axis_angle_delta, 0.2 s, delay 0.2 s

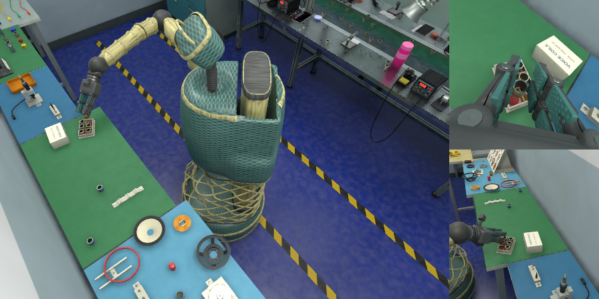R 692 -40 903, 25 79 -56, 96 -30 1, 22. Camera -46 938 1987, 3 -58 -81, -100 -5 1

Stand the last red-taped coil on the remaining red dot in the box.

position: -0.1 -0.1 -3.9; gripper: 1.9
